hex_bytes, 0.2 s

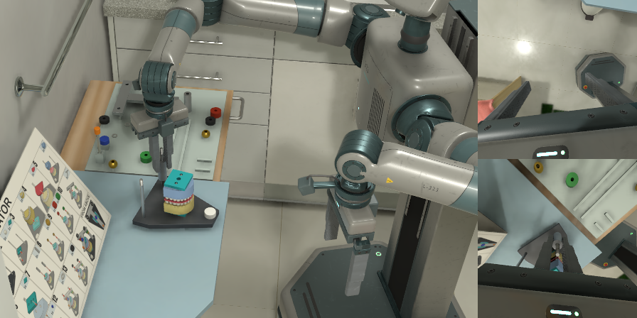R -153 1231 1406, 0 100 0, 87 0 50, 20. L 224 1065 953, 0 100 0, -19 0 98, 128. Base. Camera 1319, 2 65 76, 100 -3 0

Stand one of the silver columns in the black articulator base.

80980388D800800800FFA800800800800800800000800800800
